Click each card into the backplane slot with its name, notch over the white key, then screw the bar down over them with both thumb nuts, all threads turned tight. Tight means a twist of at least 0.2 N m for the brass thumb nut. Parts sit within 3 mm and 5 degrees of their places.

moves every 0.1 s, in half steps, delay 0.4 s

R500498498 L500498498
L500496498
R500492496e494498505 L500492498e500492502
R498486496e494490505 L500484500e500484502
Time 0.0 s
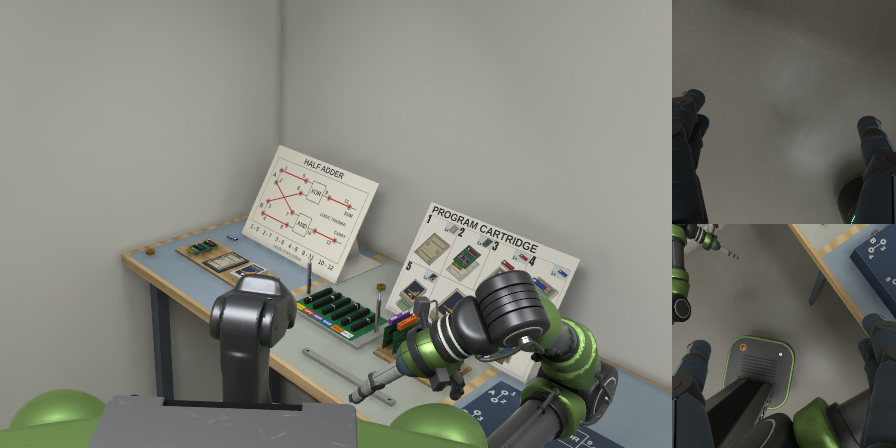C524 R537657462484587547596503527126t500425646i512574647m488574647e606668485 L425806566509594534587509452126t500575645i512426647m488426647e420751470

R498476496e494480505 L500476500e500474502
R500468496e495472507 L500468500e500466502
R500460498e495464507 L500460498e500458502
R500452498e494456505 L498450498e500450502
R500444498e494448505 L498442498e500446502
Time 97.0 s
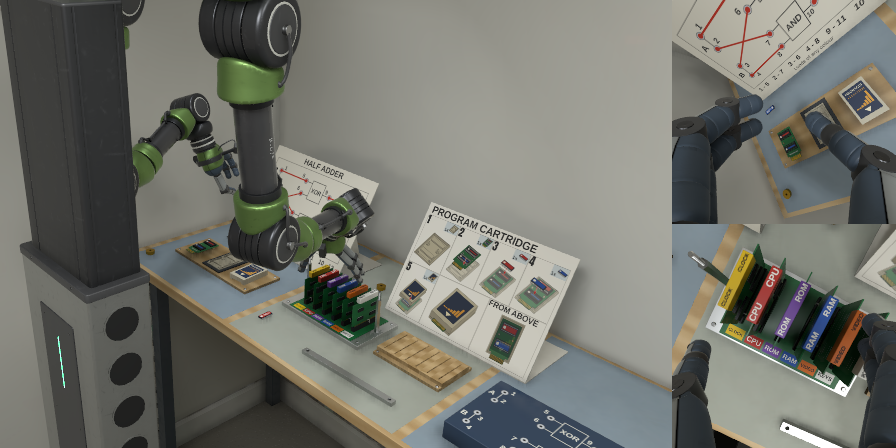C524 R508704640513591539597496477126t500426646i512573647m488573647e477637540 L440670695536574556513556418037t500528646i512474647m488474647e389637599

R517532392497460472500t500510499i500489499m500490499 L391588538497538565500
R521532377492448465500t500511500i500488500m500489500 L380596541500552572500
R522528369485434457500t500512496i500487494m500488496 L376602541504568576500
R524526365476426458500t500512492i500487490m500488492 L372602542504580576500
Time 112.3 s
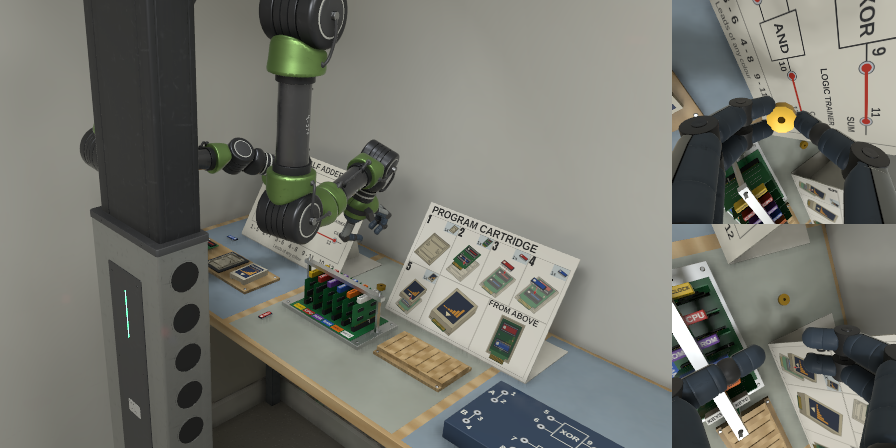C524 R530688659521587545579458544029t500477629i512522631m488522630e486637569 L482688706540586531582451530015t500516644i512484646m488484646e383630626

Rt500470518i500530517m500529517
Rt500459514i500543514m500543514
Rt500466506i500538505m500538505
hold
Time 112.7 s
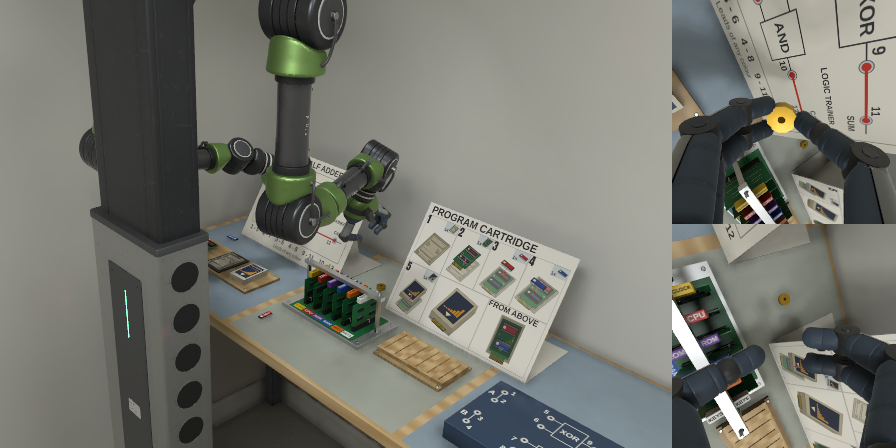C524 R530688659522587545579457544029t500476629i512522631m488523631e486637569 L482688706540586531582451530015t500516644i512484646m488484646e383630626

Rt500489498m500509498
Ri500503499
hold
R500504502498494498500t500507500i500493500m500492500
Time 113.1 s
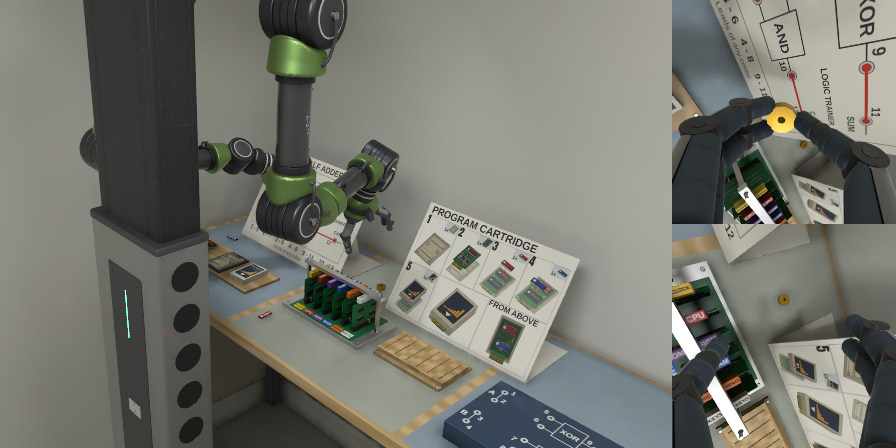C524 R530688659522587545579458544112t500436648i512565648m488565648e486637569 L482688706540586531582451530015t500516644i512484646m488484646e383630626

R505512508495484492500t500512500i500488500m500488500
R510526517490466483500t500511500i500489500m500488500
R517542526483442472500t500510499i500490499m500489499
R522554534476420460500t500510500i500489500m500489500
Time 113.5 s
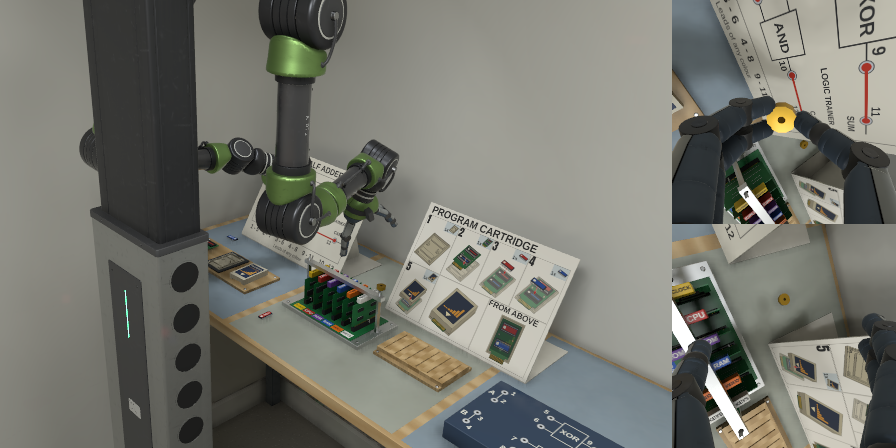C524 R530688659522587545579457544126t500425646i512574647m488574646e486637569 L482688706540586531582451530015t500516644i512484646m488484646e383630626

R524558536471400451500t500511500i500489500m500488500
R524558536470388445500t500511500i500488500m500488500
R519552532470382443500t500511500i500489500m500488500
R517548528468380443500t500511500i500488500m500488500
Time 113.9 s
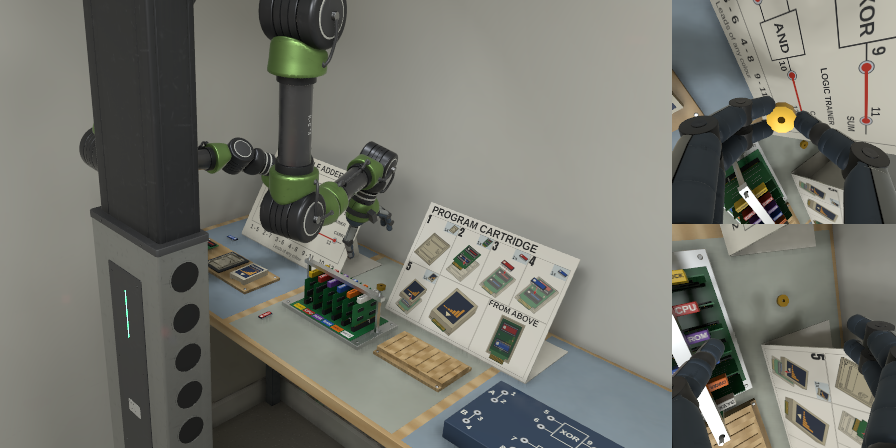C524 R532692661521587545568454558104t500439646i512560647m488559647e489637572 L482688706540586531582451530015t500516644i512484646m488484646e383630626

R517542524468380443500t500511500i500488500m500488500
R517542524466378445500t500511500i500488500m500488500
R517542526463376450500t500512500i500488500m500489500
R519546530458378460500t500506500i500495500m500495500
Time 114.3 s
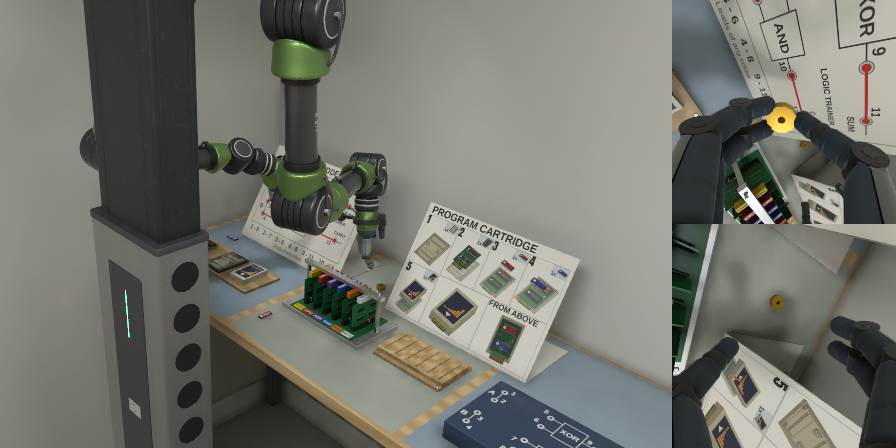C524 R536702668521588543501456590072t500454646i512544647m488543647e492637581 L482688706540586531582451530015t500516644i512484646m488484646e383630626

R522550534451382475500t500506500i500495500m500496500
R524552536445392492500t500504499m500497500
R526552537441406508500m500498500
R523548532443426516500
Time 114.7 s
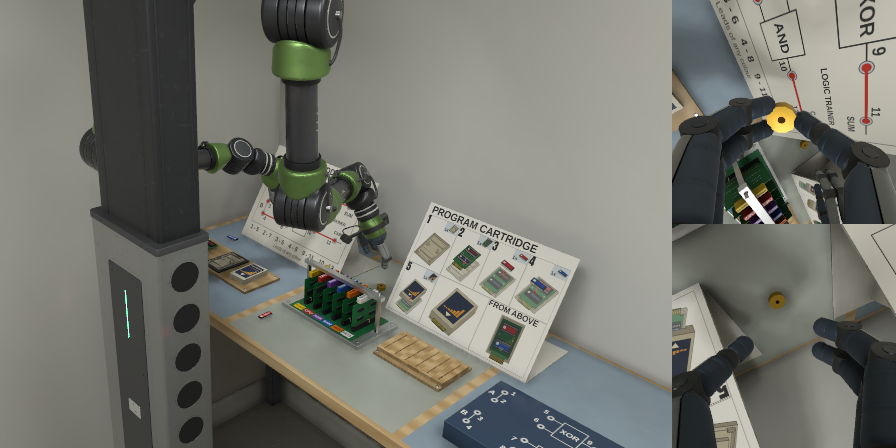C524 R539708672519589541441477577048t500466646i512532647m488530647e492637582 L482688706540586531582451530015t500516644i512484646m488484646e383630626

R519542524456448519500
R511532513471468513500
R505518506485482508500
R502508500
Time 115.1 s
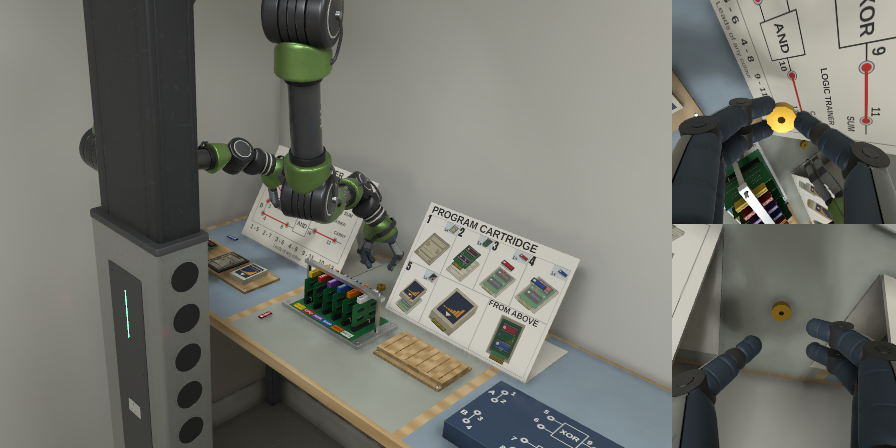C524 R542717678506597521405499531038t500472645i512527647m488526647e496635593 L482688706540586531582451530015t500516644i512484646m488484646e383630626

hold
hold
hold
hold
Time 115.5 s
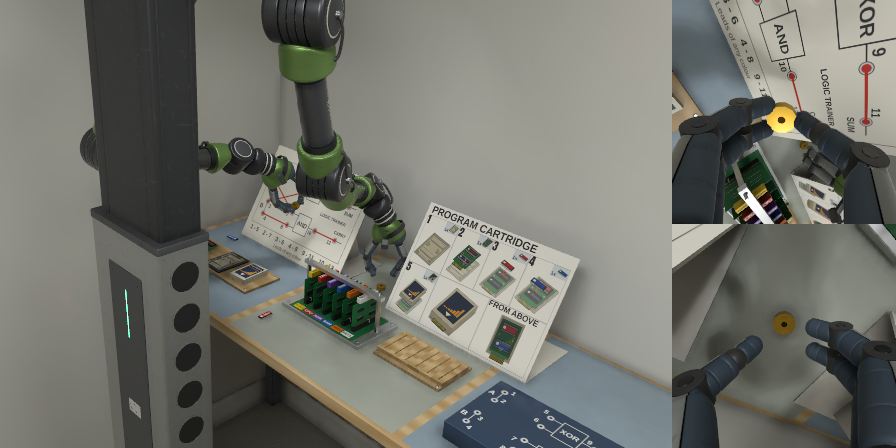C524 R544723681495600501400495508037t500473645i512527647m488526647e502630607 L482688706540586531582451530015t500516644i512484646m488484646e383630626

R500506500
R498514500502502500500
R498520500
R498522500
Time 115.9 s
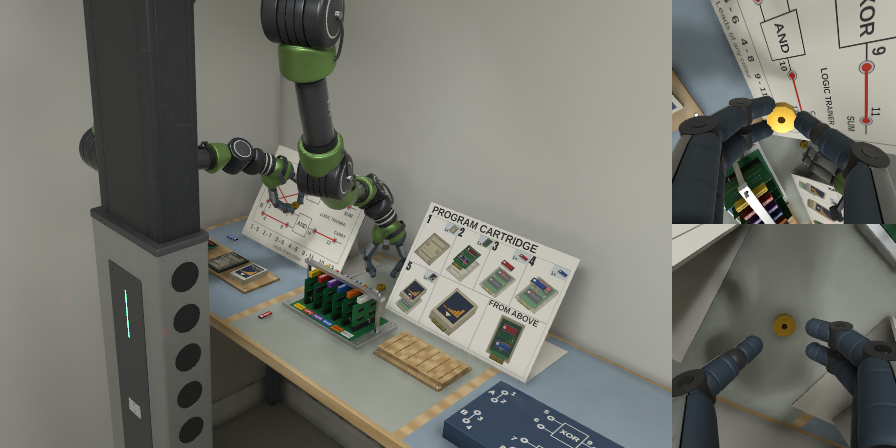C524 R544724680495600500400495506037t500473645i512527647m488526647e502630608 L482688706540586531582451530015t500516644i512484646m488484646e383630626

R498530500
R500536500
R500536498
R500530498
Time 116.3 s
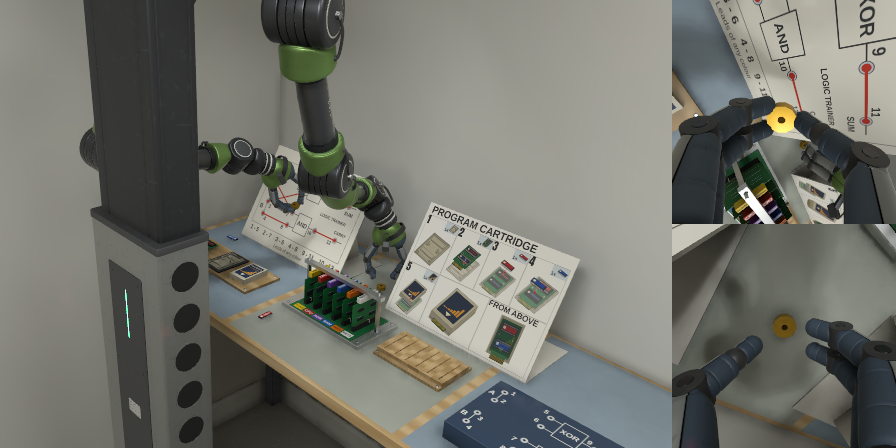C524 R544726681495600501400495507037t500473645i512527647m488526647e503629609 L482688706540586531582451530015t500516644i512484646m488484646e383630626

R500522498
hold
R498506498
hold
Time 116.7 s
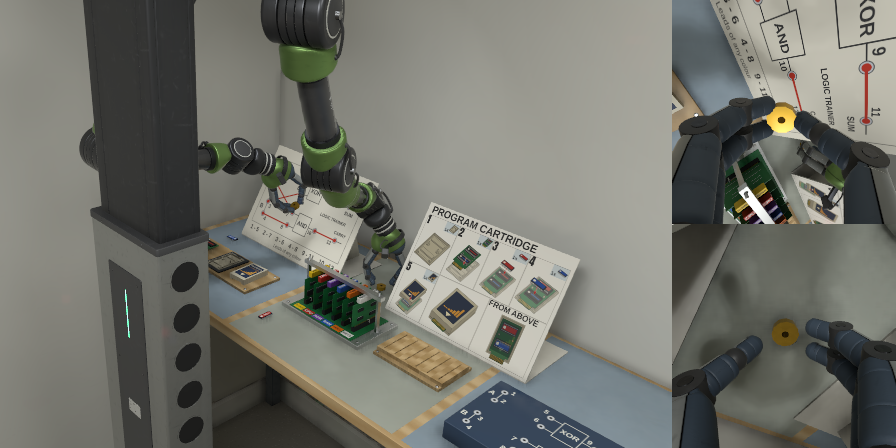C524 R544731681495600501400495507037t500473645i512527647m488526647e504627614 L482688706540586531582451530015t500516644i512484646m488484646e383630626

hold
hold
Rt500503501i500495500m500496500
Rt500511501i500487500m500488500
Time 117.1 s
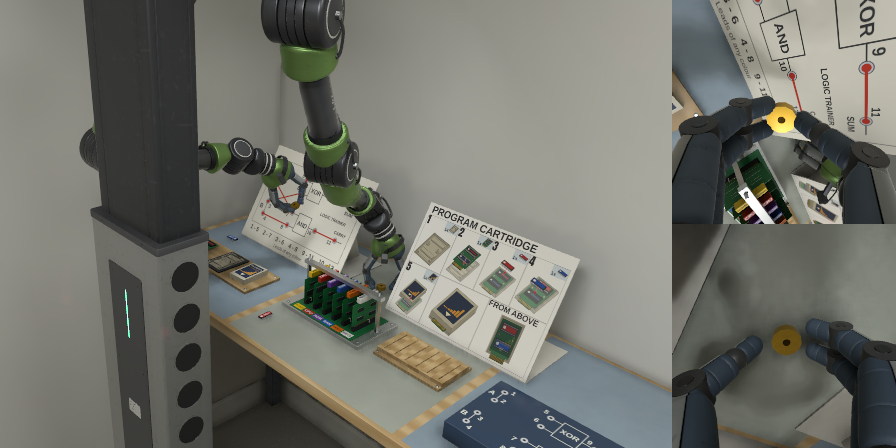C524 R544734681495600501400495507037t500473645i512527647m488526647e505626617 L482688706540586531582451530015t500516644i512484646m488484646e383630626

R500500498500500502500t500511500
Rt500503499i500497499m500498499
Rt500508497i500494498m500494498
Rt500513495i500489496m500490497
R498496498t500516494i500486495m500488496
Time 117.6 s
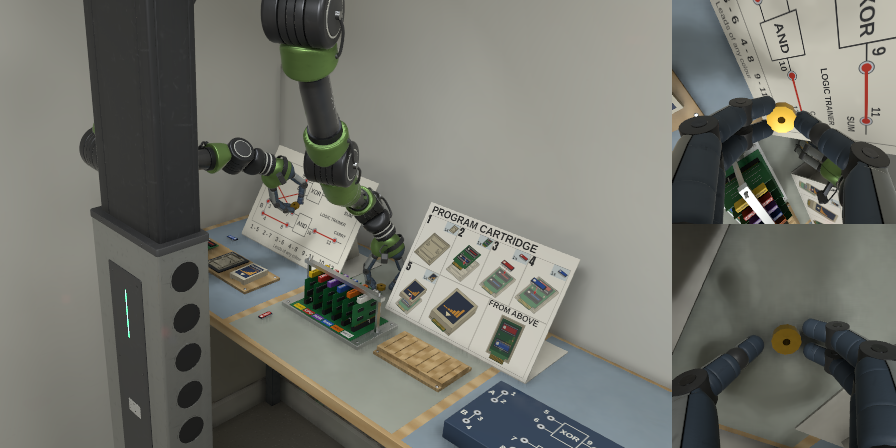C524 R544734681495600501400495507030t500475646i512522647m488522647e505626617 L482688706540586531582451530015t500516644i512484646m488484646e383630626

R498484498
R498468496504500498500
R493448489513500491500t500513495m500490496
R488432479524500483500
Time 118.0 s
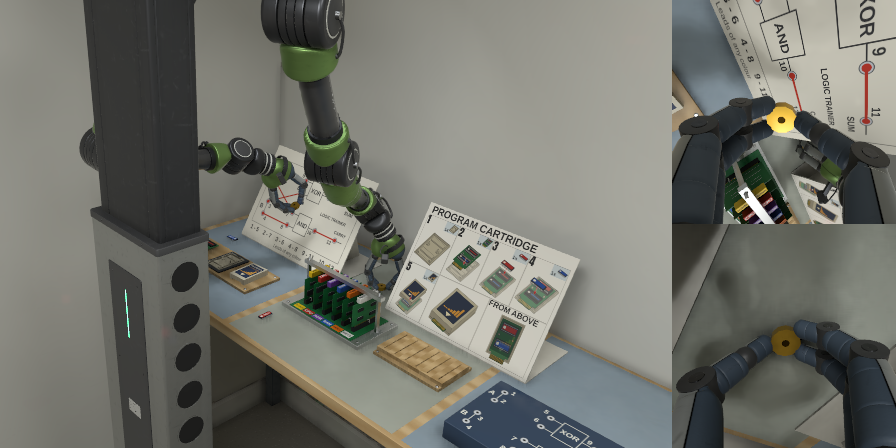C524 R544734681494600501400494507016t500483644i512516646m488515646e506626617 L482688706540586531582451530015t500516644i512484646m488484646e383630626

R480414466534502476500
R473392453543502471500
R462374440545502469500
R454368426539502474500
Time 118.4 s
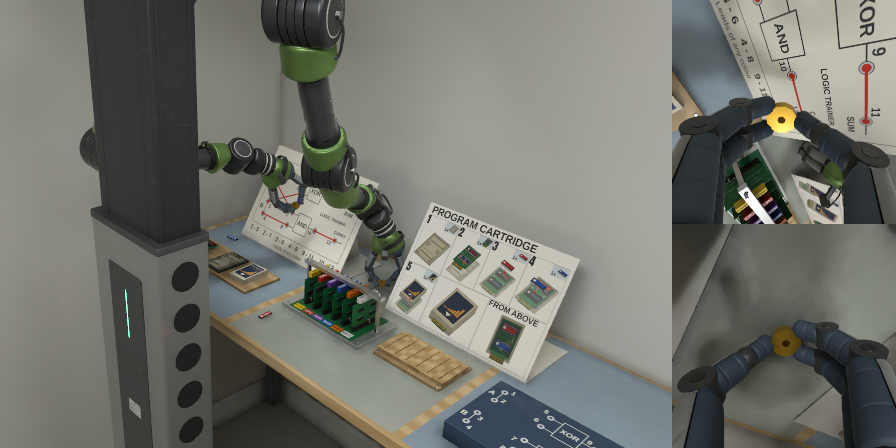C524 R544730681496600503400496507015t500483644i512516646m488514646e503629611 L482688706540586531582451530015t500516644i512484646m488484646e383630626

R449370421532500481500
R454378422527500485500
R459392432525500489500
R469414449521500490500
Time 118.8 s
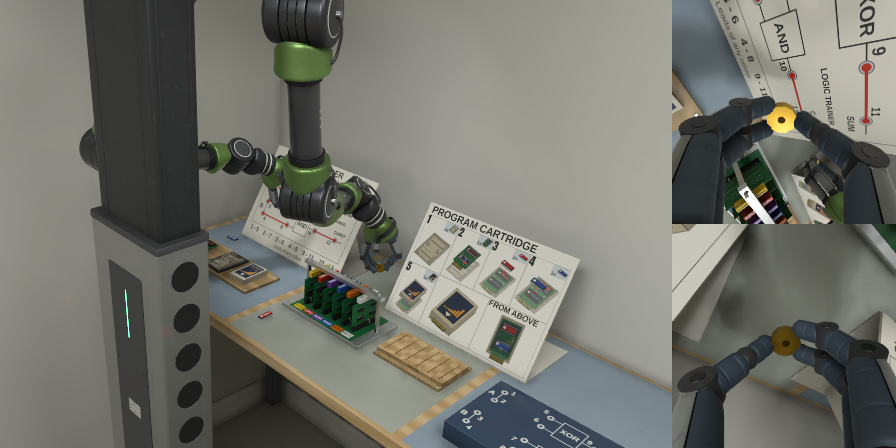C524 R541715675510597523401508508015t500483644i512516646m488514646e493637585 L482688706540586531582451530015t500516644i512484646m488484646e383630626

R478440466517500492500
R488466481
hold
hold
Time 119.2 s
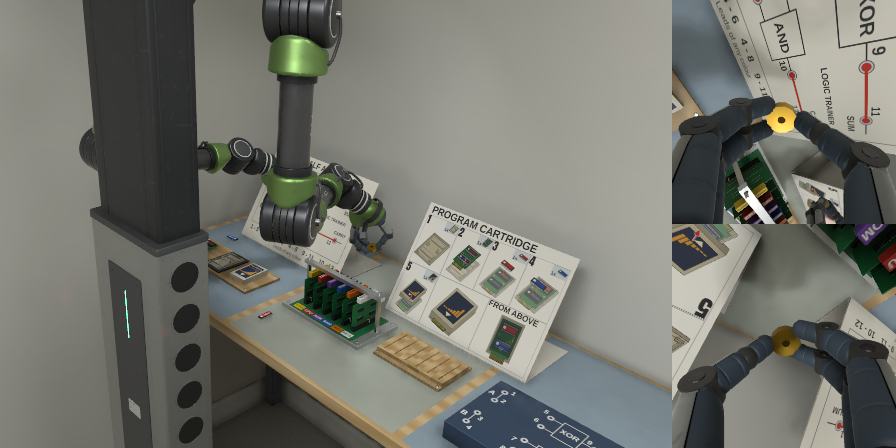C524 R533695664519590538402516510015t500483644i512516646m488514646e487636561 L482688706540586531582451530015t500516644i512484646m488484646e383630626

hold
hold
B499499500
B492496500
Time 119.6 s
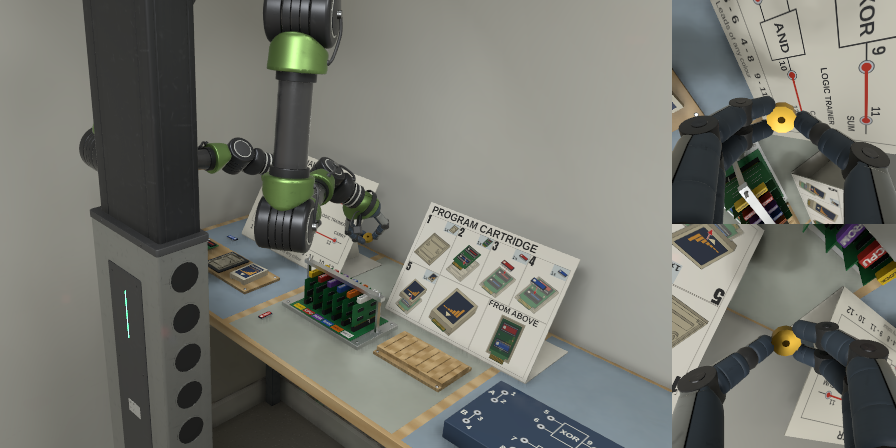C524 R531688660522587545402519512015t500483644i512516646m488514646e486634552 L482688706540586531582451530015t500516644i512484646m488484646e383630626

B481491500
Rm500489496 B470484500
B460479500
B452475501
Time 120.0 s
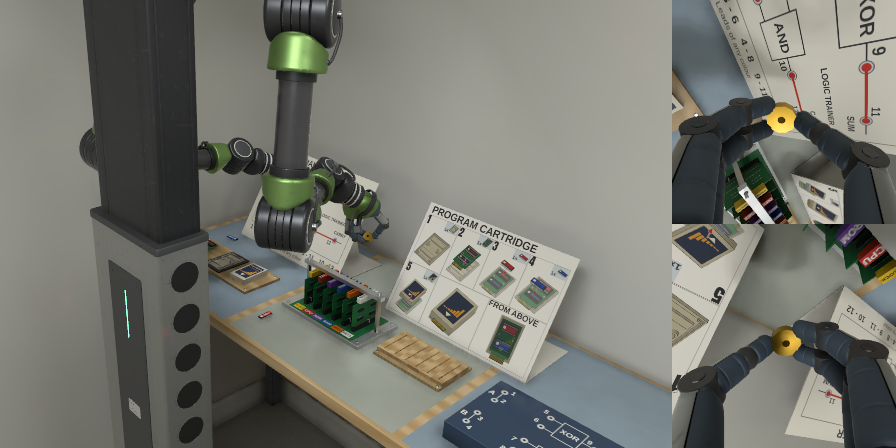C524 R531688660522587545402519512015t500483644i512516646m488514646e486634552 L482688706540586531582451530015t500516644i512484646m488484646e383630626

B446472501
R500498498 B444471500
B446472500
B449474500
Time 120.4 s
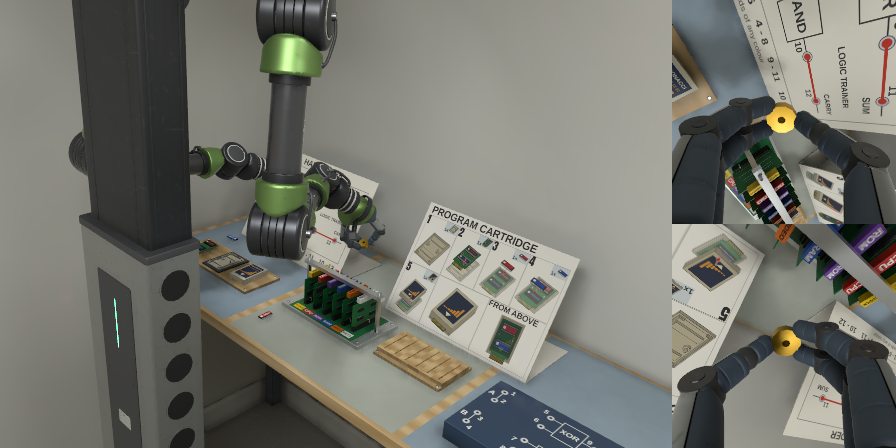C524 R527688648522587545402519512015t500483644i512516646m488514646e482634539 L478688694540587530582452530015t500516644i512484646m488484646e379629613

B455476501
B462480500
B472486500
B483492500
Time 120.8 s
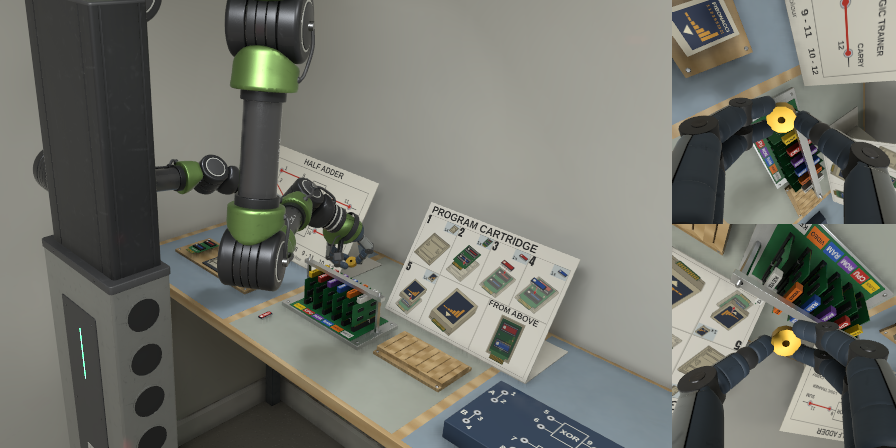C524 R518687617522586545402519512015t500483644i512516646m488514646e473634508 L469688664540586531582451530015t500516644i512484646m488484646e370630581

hold
hold
Rt500512496m500488495
hold
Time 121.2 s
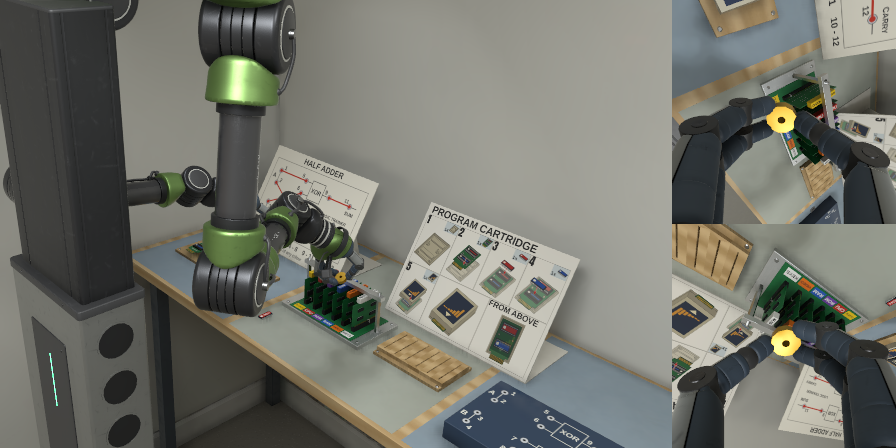C524 R513687601522586546402519512015t500483644i512516646m488514646e468634494 L464687647540586531582451530015t500516644i512484646m488484646e366630567

hold
hold
hold
hold
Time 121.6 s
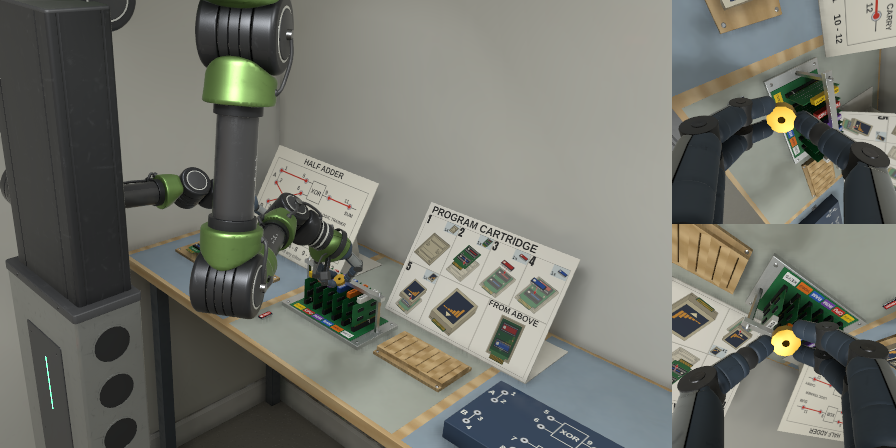C524 R513688602522587545402519511015t500483644i512516646m488514646e468635494 L464688648540586531582451530015t500516644i512484646m488484646e366630567

hold
hold
R511502511498494496500 L511502507498500500500
R522504520493486493500 L524504514
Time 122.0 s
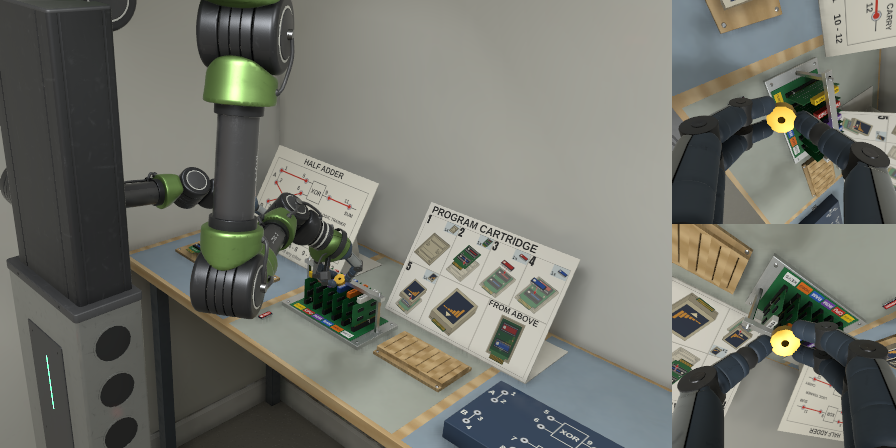C524 R513687601522586545402519512015t500483645i512515646m488514645e468634494 L464688647540586531582451530015t500516644i512484646m488484646e366630567

R544508538486466483500 L545506525496498502500
R562512554479446474500 L566510539492496503500
R573518565472424465500 L590514555490492505500
R576518568466412461500 L603518566487490507500
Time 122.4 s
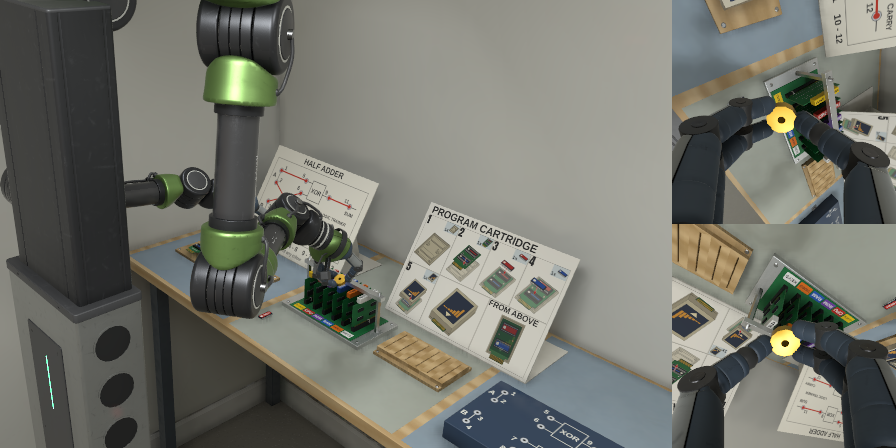C524 R514688602522587545402519511015t500483645i512515646m488514645e468635494 L464688648540586531582451530015t500516644i512484646m488484646e366630567

R571514563459416474500 L601516562480490518500
R564510554455430491500 L586512553471492533500
R557504548450442505500 L573508545466492544500
R551504543446452518500 L560506540463492552500
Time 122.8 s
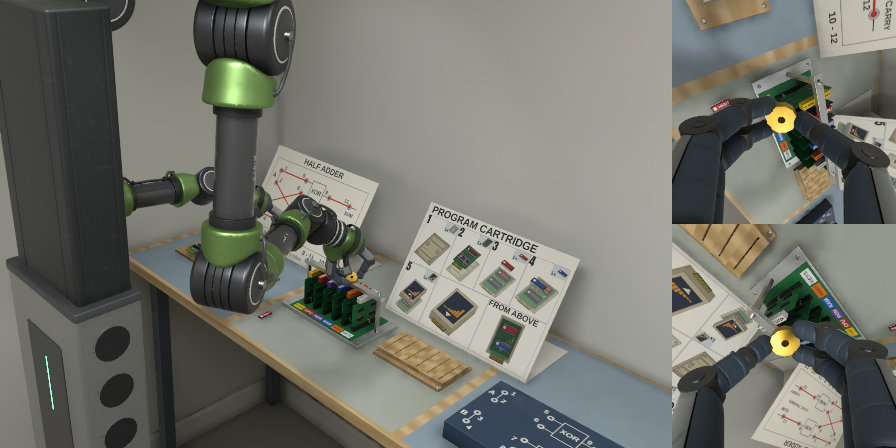C524 R522690609521589542406530484015t500483645i512515646m488514645e468636501 L473690653538588528582454533015t500516644i512484646m488484646e374634576

R542504540441462528500 L552504533461494554500
R532506533449472528500 L539506524467496548500
R521508524460482522500 L526506515475498535500
R509506511477490514500 L513506507
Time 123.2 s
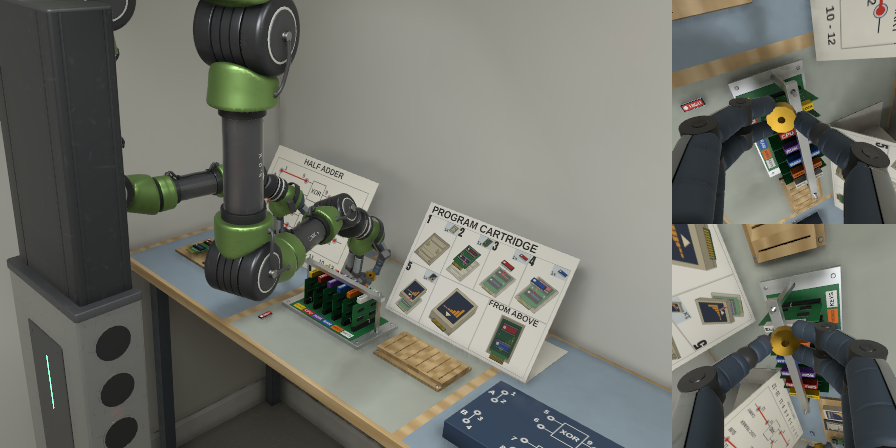C524 R532693618514595526424527441015t500483645i512515646m488514645e472637516 L488693662524596517586471542015t500516644i512484646m488484646e392637592

hold
R498498496496498502500
hold
hold
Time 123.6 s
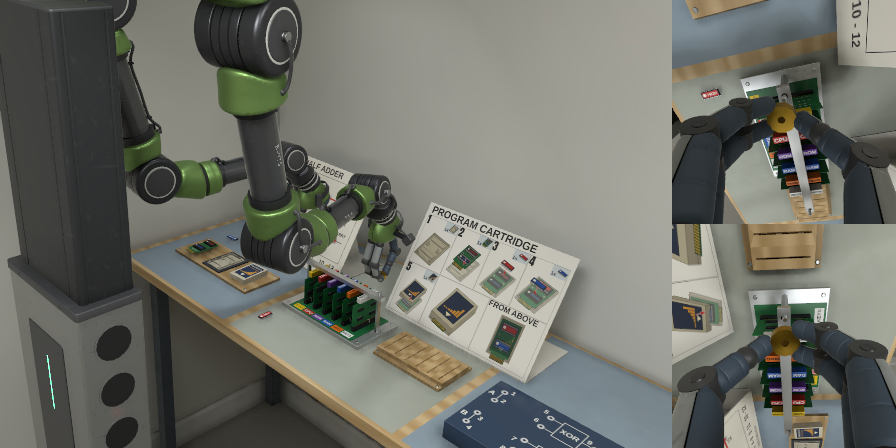C524 R538695624498600499434498425015t500483645i512515646m488513645e484634536 L495695667497600499588503547015t500516644i512484646m488484646e412634607

hold
hold
hold
R498506496 L498506498500500502500
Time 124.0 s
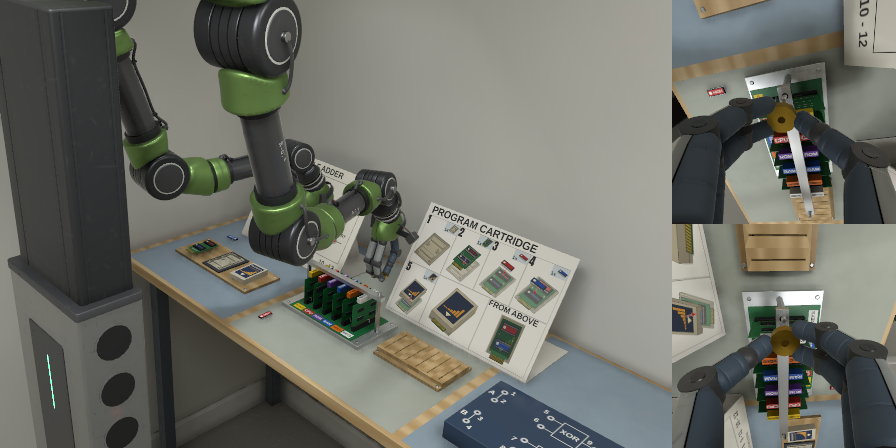C524 R538695624495600494436492423015t500483645i512515646m488513645e486633539 L495695667494600496588507547015t500516644i512484646m488484646e414633609

R497514494 L498512496
R497520494 L498518496
R497522494 L498520496
R498528496 L498528498
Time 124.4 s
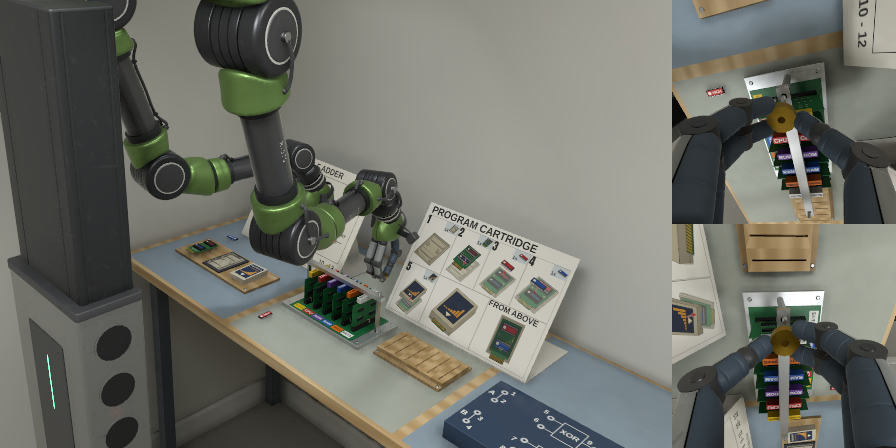C524 R539695624495600494436492423015t500483645i512515646m488513645e486633539 L496695667494600496588507547015t500516644i512484646m488484646e414633609

R498532496 L498532498
R498528498 L500528498
R498520498 L498520498
R498514498 L500512498i500511495
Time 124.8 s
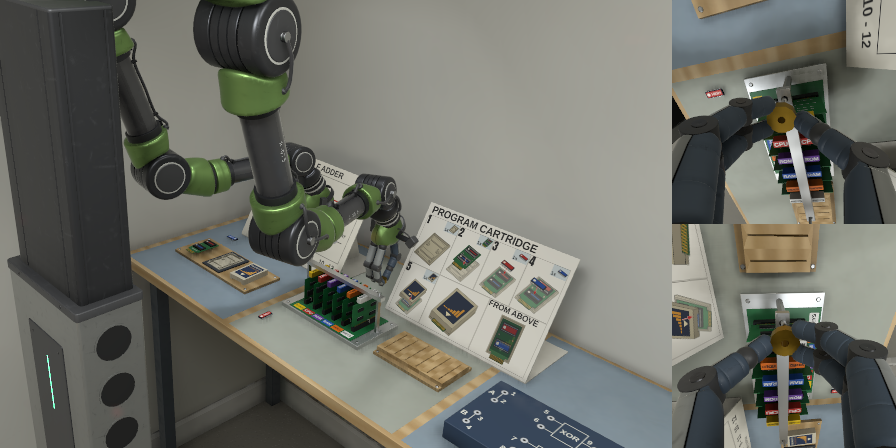C524 R538698624495600494436492423015t500483645i512515646m488513645e486633539 L495698667493600496588508547015t500516644i512484646m488484646e415633609

R498508498 L498508498
R500508498 L498508498
R500508500 L498508498
R500510500 L498510498
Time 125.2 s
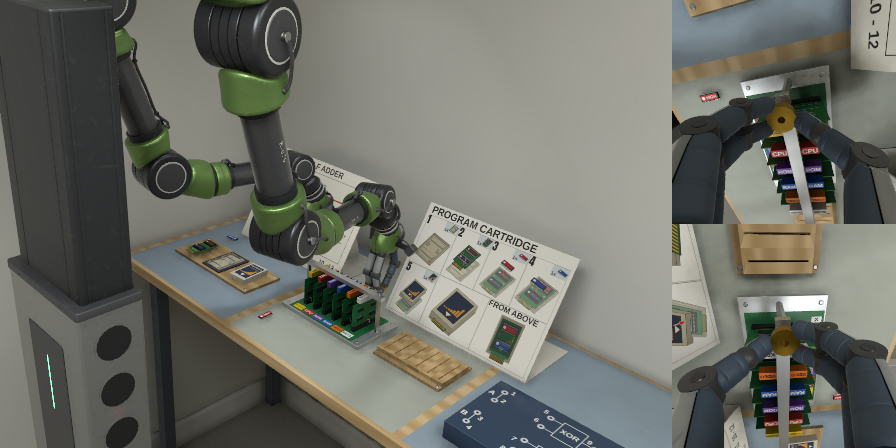C524 R538703623495600494436492423015t500483645i512515646m488513645e486633539 L496703667493600496588508547015t500516644i512484646m488484646e415633609

R500508500 L498512498
R500506500 L498512498
hold
hold
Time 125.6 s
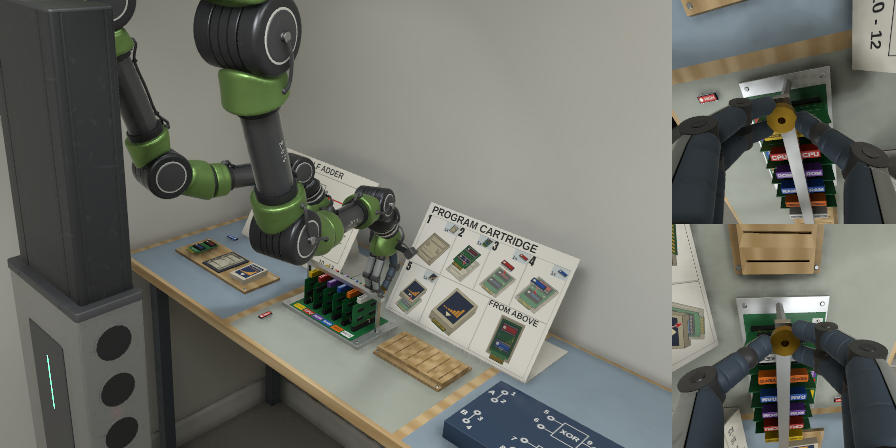C524 R538705623495600494436492423015t500483645i512515646m488513645e486633540 L495704667493600496588508547015t500517645i512484645m488485646e415633609

hold
L498502496
L498498496
hold
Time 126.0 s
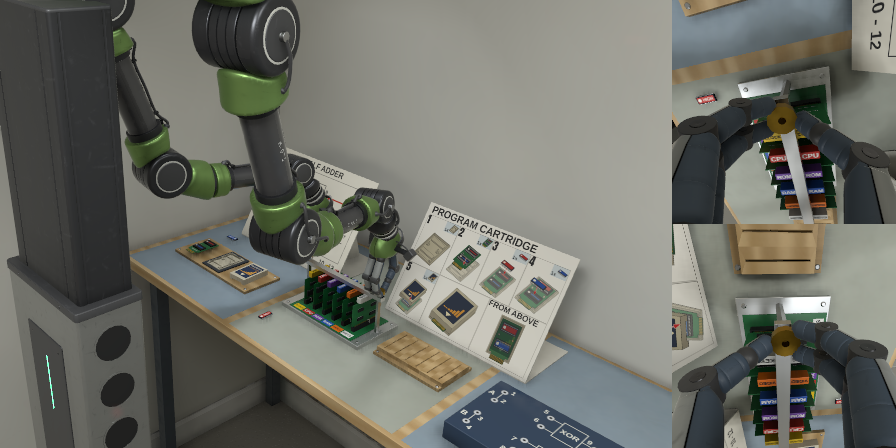C524 R538705623495600494436492423014t500483645i512515646m488514645e486633540 L496705667493600497588508547015t500517645i512485645m488485645e416633610

L498500498i500510497
Rt500511496i500488496m500487494 L500502500
hold
R500502498 L498502500
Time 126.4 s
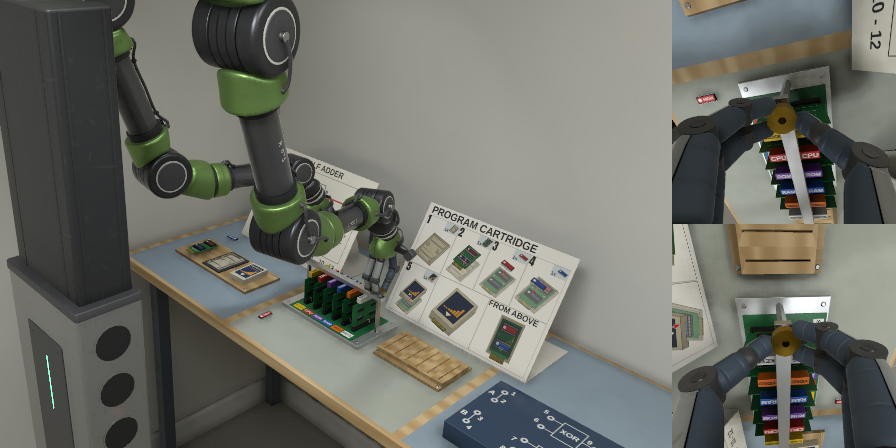C524 R538706623495600494436492423014t500483645i512515646m488514645e487633540 L496704667493600496588508547015t500517645i512485645m488485645e416633610

L496502500
L494502499
L494502497
L495502494
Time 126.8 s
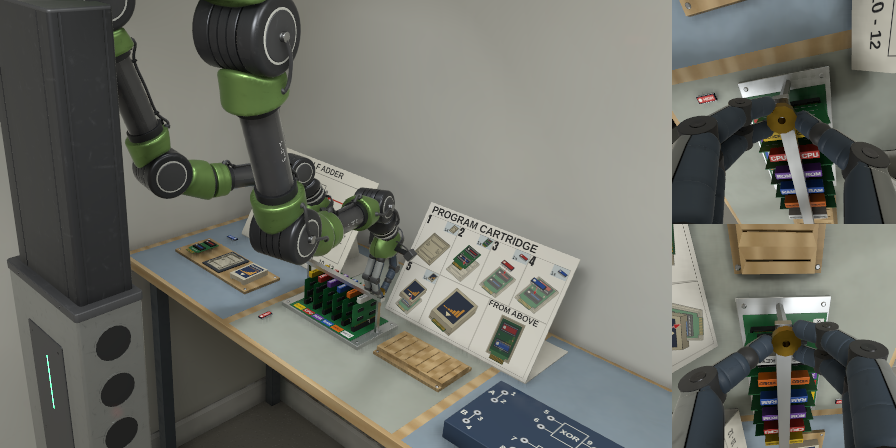C524 R538706623495600494436492423014t500483644i512516646m488514645e486633540 L496704667493600496588508547015t500516645i512484645m488485646e416633610

L499504492
L501504494
L504500498
L504498502
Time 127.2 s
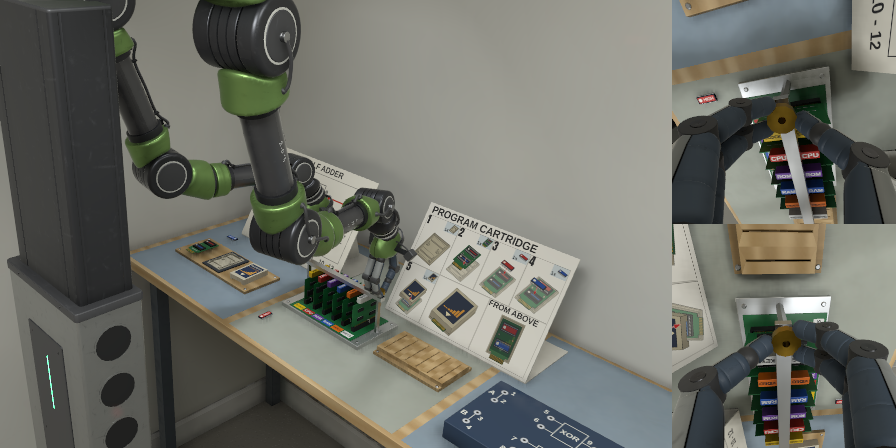C524 R538706623495600494436492423014t500484644i512516646m488514645e486633540 L495704667493600496588508547015t500517645i512484645m488485646e416633610

L502498504
L498502502
L498504500
L498506500
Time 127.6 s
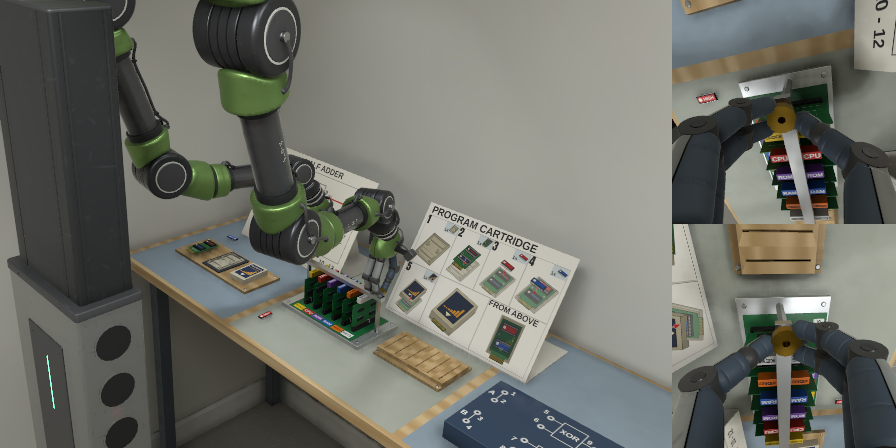C524 R538706623495600494436492423014t500484644i512516646m488514645e486633540 L496705666493600496588508547015t500517645i512484646m488485646e416633609

L498504500
hold
hold
R500500498500516500500 L498500500500516500500t500489495i500512495m500511496
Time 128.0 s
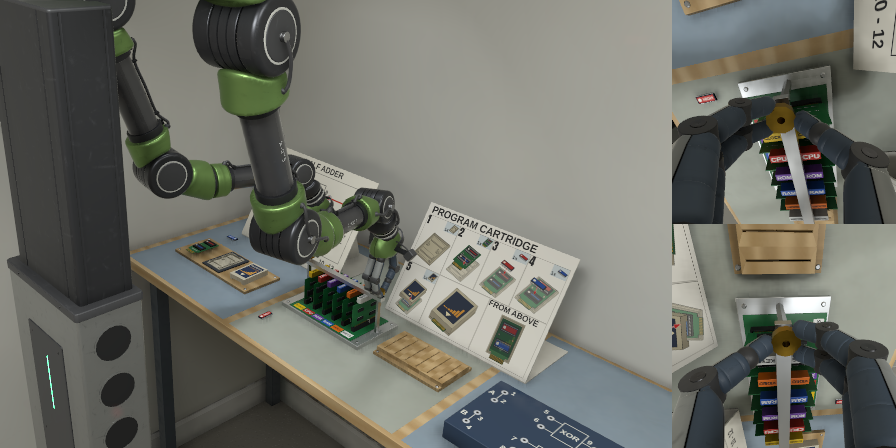C524 R538706623495600494436492423014t500483645i512516646m488514645e486633540 L496705667493600496588508547015t500516644i512484646m488484646e416633610

R500500498500538500500 L498498500500536498500
R500500498500574500500 L498498498500572498500
R500502498500606500500 L498498498500606500500
R500502498500630500500 L498498498500632500500
R500500496500646498500 L498498498500646498500
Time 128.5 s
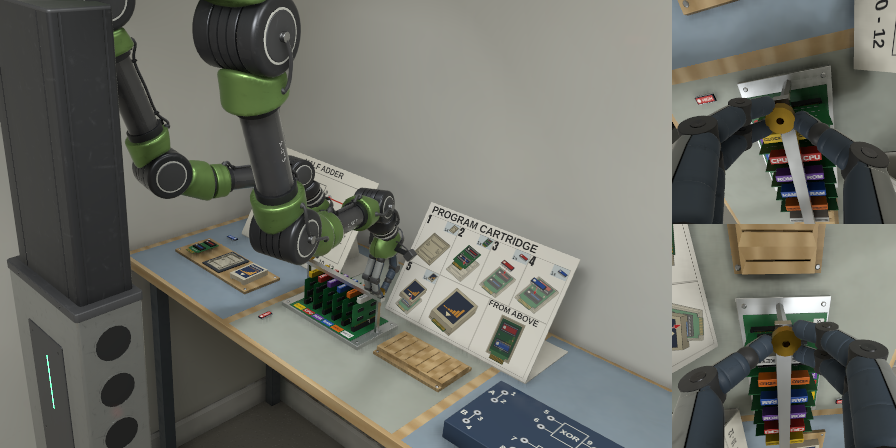C524 R538706623495600494435492425014t500483645i512516646m488514645e486633540 L496706667493600496589508545015t500515644i512484646m488484646e416633610

R500500496500654498500 L498498498498654496500
R500500496498658498500 L498498498498656496500
R500500498498658498500 L498498500498658498500
R498500498498658498500 L498498500498658498500
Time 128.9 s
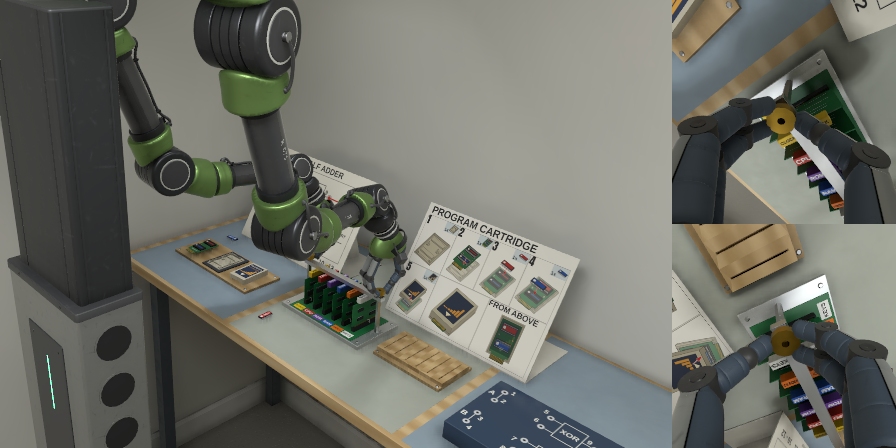C524 R538706623492600497407491464014t500483645i512515646m488514645e487632543 L495706666491600500600509499015t500516644i512485645m488485646e417632612

R498500498498658498500 L498498500498658498500
R498500498496658500500 L498498500498658498500i500509497m500508497
R498500498496656500500 L496498500498658500500
R498500498498656500500 L496498502498658500500
